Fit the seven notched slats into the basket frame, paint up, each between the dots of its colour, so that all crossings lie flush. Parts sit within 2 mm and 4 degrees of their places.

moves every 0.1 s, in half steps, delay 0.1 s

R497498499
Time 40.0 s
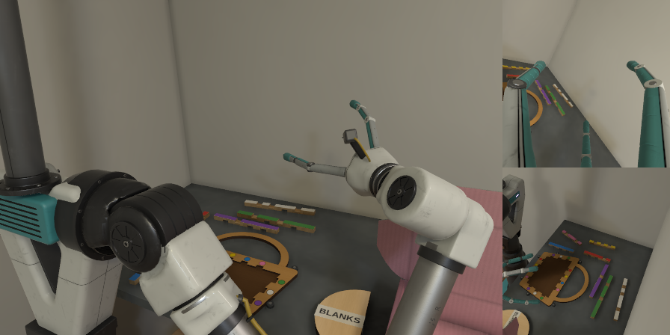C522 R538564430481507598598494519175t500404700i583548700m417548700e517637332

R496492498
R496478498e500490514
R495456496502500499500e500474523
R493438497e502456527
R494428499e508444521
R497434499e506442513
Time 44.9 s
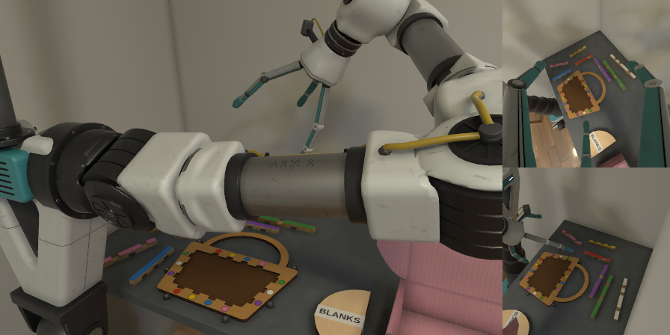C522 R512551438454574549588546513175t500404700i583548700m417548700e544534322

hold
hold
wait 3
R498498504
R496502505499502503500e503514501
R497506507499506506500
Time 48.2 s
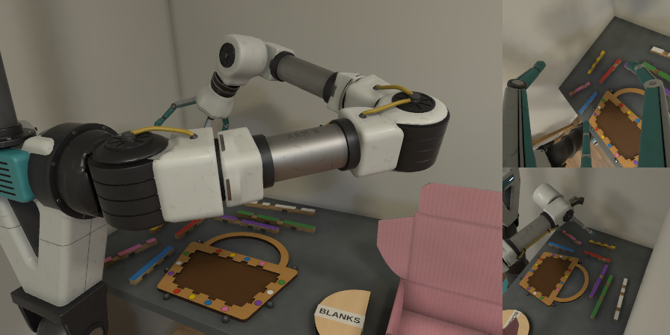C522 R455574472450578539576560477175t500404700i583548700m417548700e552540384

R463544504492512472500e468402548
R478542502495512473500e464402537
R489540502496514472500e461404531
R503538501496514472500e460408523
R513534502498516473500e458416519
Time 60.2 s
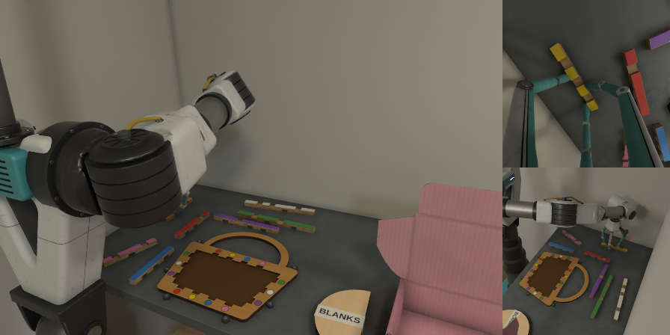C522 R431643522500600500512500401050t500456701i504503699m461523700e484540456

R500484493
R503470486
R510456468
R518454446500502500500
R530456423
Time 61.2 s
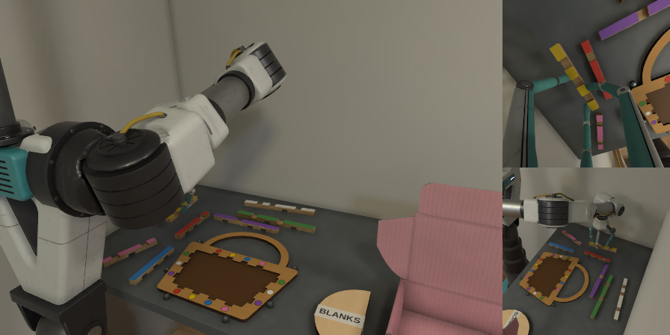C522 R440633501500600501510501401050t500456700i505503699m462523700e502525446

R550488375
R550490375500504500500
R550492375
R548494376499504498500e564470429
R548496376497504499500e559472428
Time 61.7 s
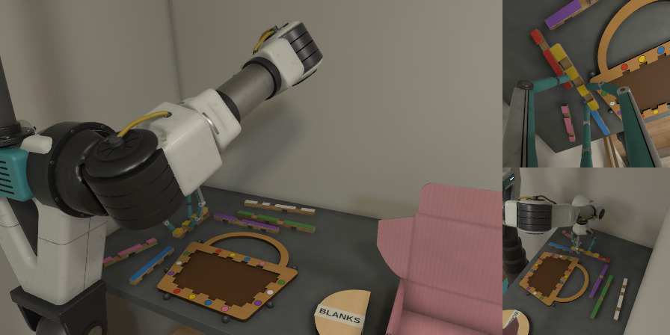C522 R451630475500600502507502400050t500456700i505503699m462523700e518517432

R548498376
R548502376497504499500
R548504376
R544508385e570520416
R541512395500502500500e568534416
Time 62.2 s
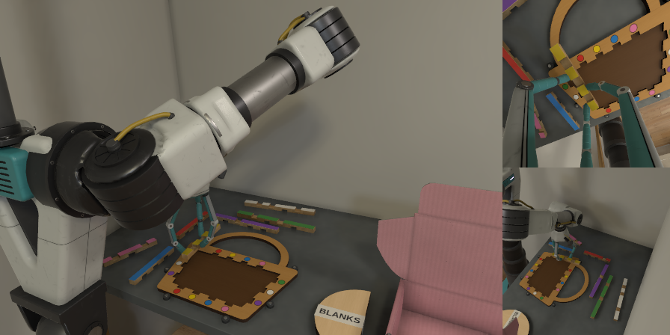C522 R461630450500600501505501400050t500456700i505503699m462523700e530512417

R532518414e563552428
R524524436499504498500e550556448
R512526462e533550473
R505526481e519536488
R499520494e510520496
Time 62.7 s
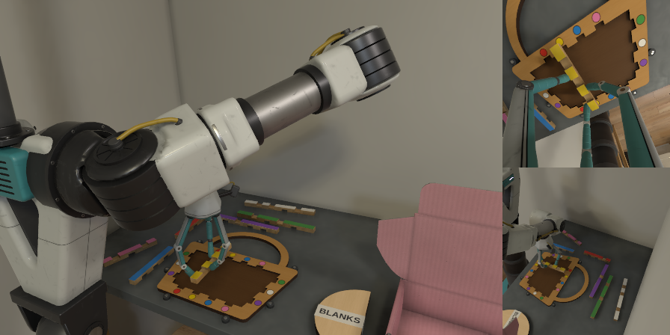C522 R468634433500600501503501400050t500456700i505503699m462523700e541521404

R497514499e503512501
R497508499
R497504499
R497502499
hold
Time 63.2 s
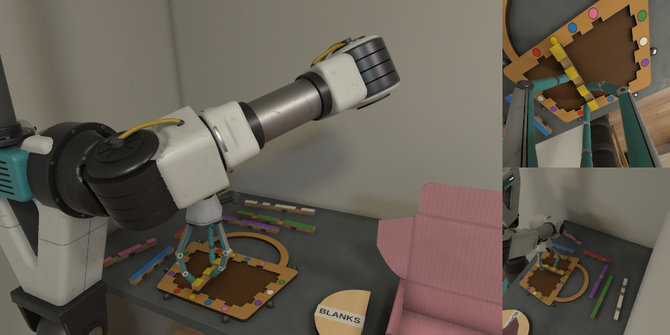C522 R469638432500600501503501400050t500456700i505503699m462523700e541523405

hold
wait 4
R497500502501502502500
R495502503501504502500
R495506503
R497508502
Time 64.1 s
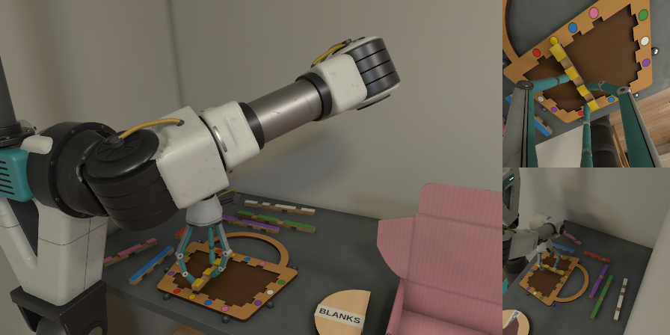C522 R469638433500600501502501400050t500456700i505503699m462523700e541524405

R497510499
R497510499
R497508499
R496504500
R496502500
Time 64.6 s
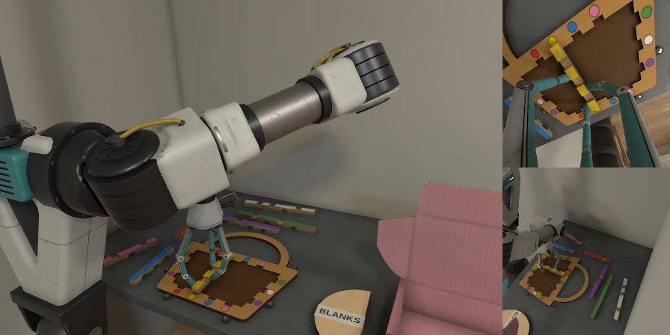C522 R468640433500600501501501400050t500456700i505503699m462523700e541525406

R496502498
hold
R498502497
R499500498
R500502500
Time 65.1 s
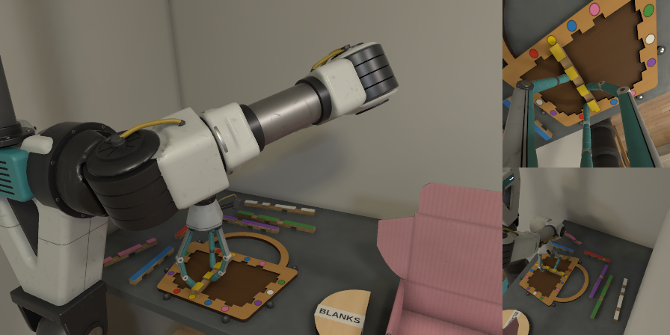C522 R468641433500600501501501400050t500456700i505503699m462523700e541526406

R498502501
R497504499
hold
hold
hold
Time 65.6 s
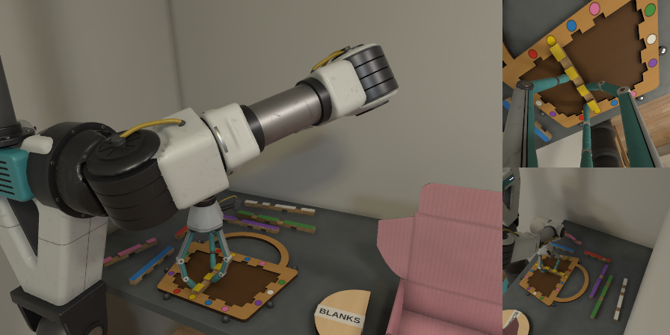C522 R468642433500600501501501400050t500456700i505503699m462523700e541526407

Rt500492500i504502500m497502500
R497500499t500490500i503502499m496503500
Rt500490500i503502499m494504500
Rt500497500i505503500m497501500
Rt500502500i504502501m498500500
Ri502501501m500499500
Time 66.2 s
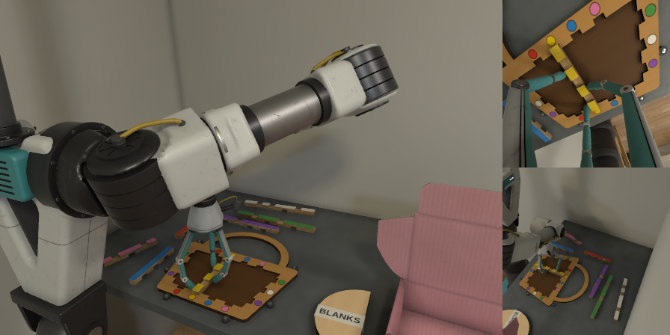C522 R469642433500600501501501400063t500446700i509505698m459525700e541527407

Rt500503500m501499500
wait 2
Rt500501499m499500499
Rt500501499
hold
Rt500501500
hold
R496494500
R494490501
R496474505504502500500
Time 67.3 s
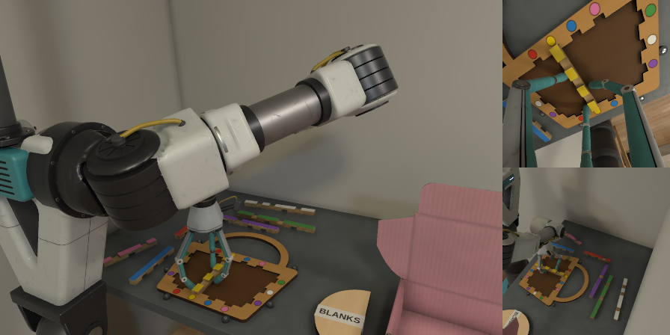C522 R468642433500600501501501400061t500451700i511506699m458524699e541527407

R502452511508508497500e503468475
R512436528516520495500
R527430551523534495500
R540436576527548495500
R554446594531560497500e510480456
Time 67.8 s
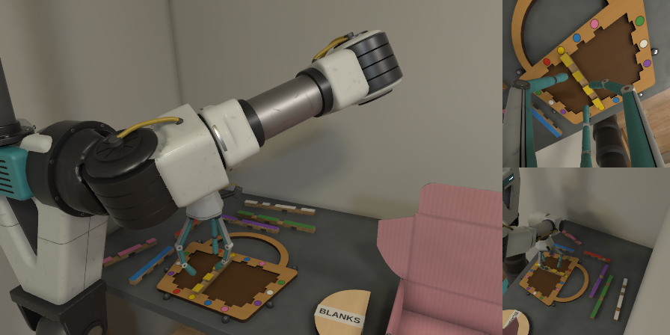C522 R470633438502600508492508401061t500451700i511506699m458524699e542520403

R558456605532566502500e508486464
R561466610531568504500e507498474
R562472615529568508500e511504479
R563478614528566511500e507510489
R563482616527566514500
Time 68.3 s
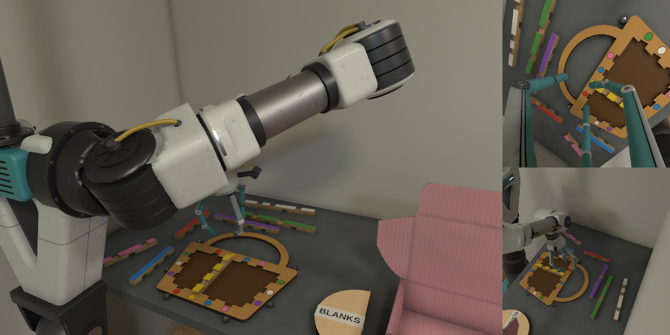C522 R483624460509596526450527418061t500451700i511506699m458524699e543518397

R563486616526564515500
R563490616524562516500
R564494618523560519500e502526515
R563496616523558519500e498524523
R562500612521554518500e497526525
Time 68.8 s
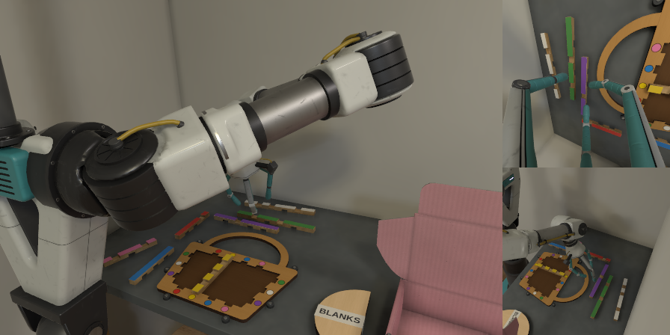C522 R497622485513592538417531454061t500451700i511506699m458524699e544522399

R556502602518546517500e495526526
R549506590516538514500
R537508571512528511500
R526512552509518506500
R514510534505510504500
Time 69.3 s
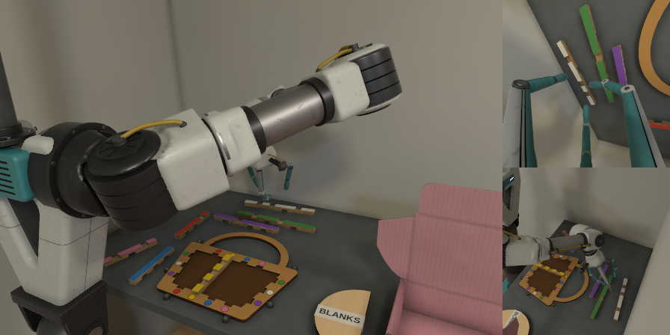C522 R509623506516589543404523487061t500451700i511506699m458524699e542526405

R506506517
hold
hold
hold
R503514512490500504500
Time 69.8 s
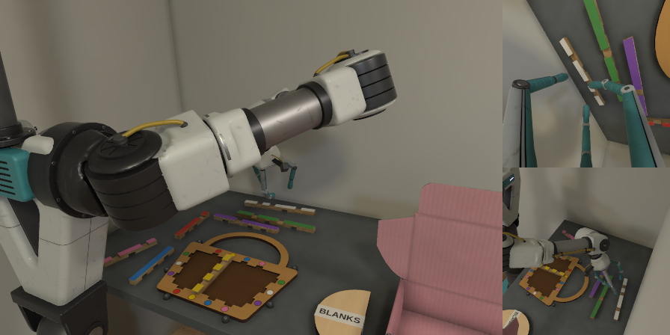C522 R511624511516588544403522492061t500451700i511506699m458524699e542528407

R508530528478502507500
R515546547464502511500
R517556558457502515500
R515562554458502516500
R513564544466502514500
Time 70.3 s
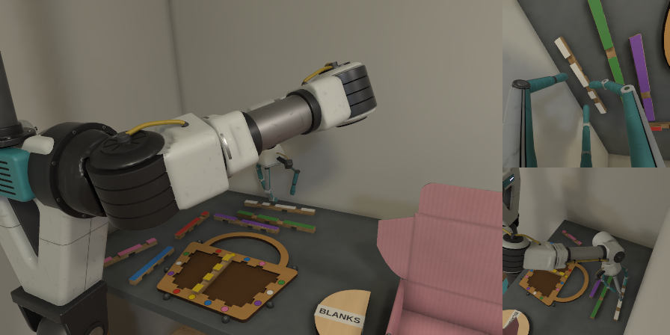C522 R514633517511596526401514490061t500451700i511506699m458524699e537534417

R508554528479502508500
R504542514488500503500
R498524501
R495510492496500500500
R492502484497500502500
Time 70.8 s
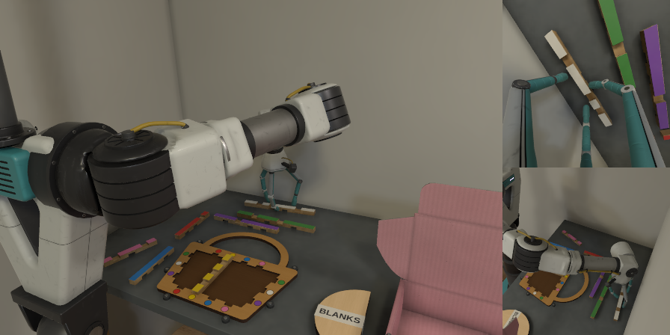C522 R514643521505599512401507489061t500451700i511506699m458524699e529544428

R491498478492500503500
R488498472489500505500
R484498470487500506500
R484498470487500506500
R484498470489500505500
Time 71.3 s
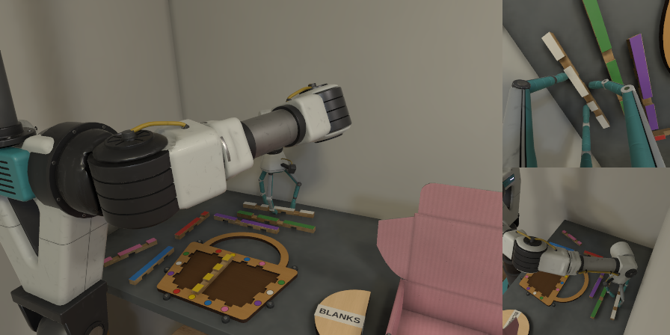C522 R513643516502600506401503488061t500451700i511506699m458524699e530545428

R488496477490500504500
R489498483
hold
R494498494498500501500
hold
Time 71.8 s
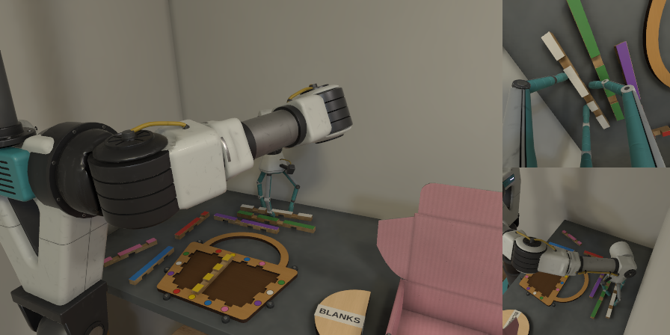C522 R511643512500600501401500488061t500451700i511506699m458524699e530545427

hold
hold
Rt500504500i495497499m503498500
hold
Ri495497499
Ri496497499
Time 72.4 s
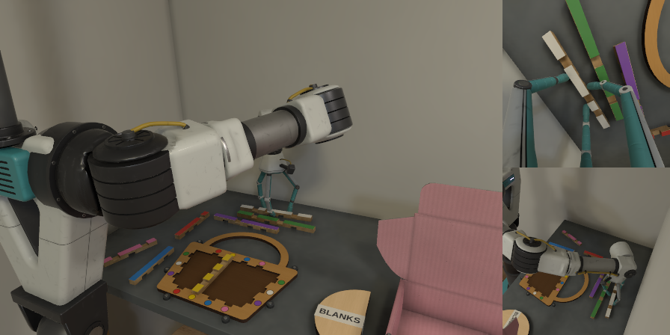C522 R511643511500600500401500488053t500454700i507504698m460523699e530545427

Rm501500500
Ri495497500
Rt500501500m502500500
Rt500502499i494498499m503500500
Rt500503499i493497497m504500500
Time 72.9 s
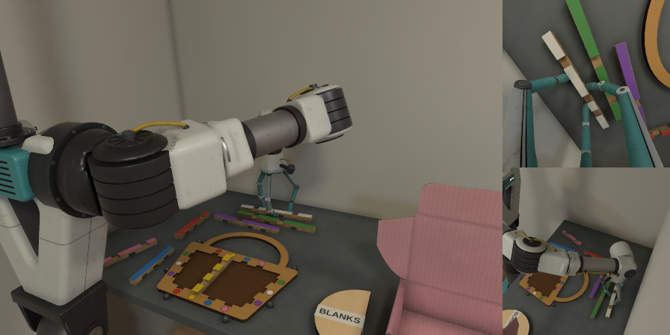C522 R511643511500600500401500488051t500455700i504502699m460522700e530545427

Rm505500500
Rt500503500m506500500
Rm507500500
Rt500502501m508500499
hold
